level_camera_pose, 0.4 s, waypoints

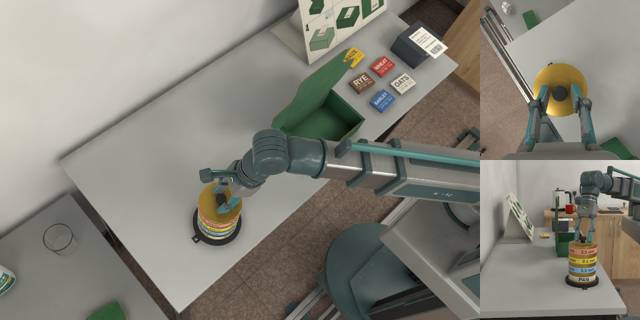R 56 959 369, -36 93 -9, -24 0 97, 39. Camera 1135, 9 89 44, 99 -10 0
R514740342464593491476500597039

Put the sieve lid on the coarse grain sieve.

R514737342465593491476500597058
